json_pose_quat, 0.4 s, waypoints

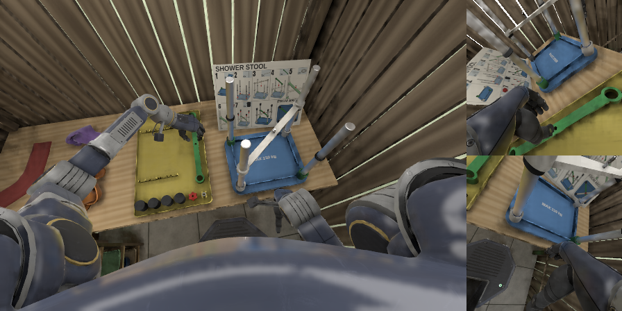R 167 -169 926, -40 2 -92, 88 -26 -39, 96, tips 15 -12 123, 21 106 124, 4 106 125, -13 107 122, -28 104 102. L 512 121 906, -1 0 -100, -8 100 0, 28, tips 15 -25 125, 21 -69 125, 4 -69 125, -12 -69 122, -28 -71 109. Base. Head -6 64. Camera 94 -6 1564, 44 -5 -90, -11 -99 0
{"right": {"position": [0.167, -0.169, 0.926], "rotation": [0.130, -0.778, -0.595, 0.156], "gripper": 0.096, "thumb": [0.015, -0.012, 0.123], "index": [0.021, 0.106, 0.124], "middle": [0.004, 0.106, 0.125], "ring": [-0.013, 0.107, 0.122], "little": [-0.028, 0.104, 0.102]}, "left": {"position": [0.512, 0.121, 0.906], "rotation": [0.003, 0.042, -0.999, -0.001], "gripper": 0.028, "thumb": [0.015, -0.025, 0.125], "index": [0.021, -0.069, 0.125], "middle": [0.004, -0.069, 0.125], "ring": [-0.012, -0.069, 0.122], "little": [-0.028, -0.071, 0.109]}, "base": [0.000, 0.000, 0.000], "head": [-0.108, 1.116]}

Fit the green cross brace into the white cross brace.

{"right": {"position": [0.167, -0.169, 0.927], "rotation": [0.131, -0.778, -0.595, 0.156]}, "left": {"position": [0.530, 0.127, 0.862], "rotation": [0.001, 0.043, -0.999, -0.001], "index": [0.021, -0.069, 0.126], "middle": [0.004, -0.068, 0.125], "little": [-0.028, -0.070, 0.109]}, "head": [-0.106, 1.114]}
